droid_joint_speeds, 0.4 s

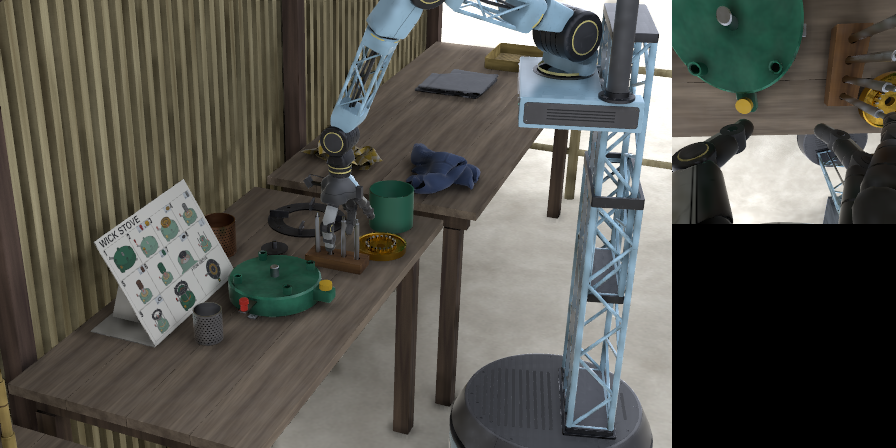R joints -41 62 -19 104 49 22 94, 619 268 172, 0 0 -100, -33 -94 0, 83, tips 0 -54 176, 30 124 157, 0 53 178, -30 124 157. Torso joints 812. Base. Camera 246 2767 1420, 14 -89 -43, -99 -15 0

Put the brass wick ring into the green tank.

[0.45, -0.22, 0.27, 0.37, -0.24, -0.30, -0.83, 0.22, 0.000, -0.037, 0.000, 0.000, 0.000, 0.000, 0.000, 0.035, 0.000, 0.000, 0.000, 0.000, 0.000, 0.000, 0.000, 0.000]
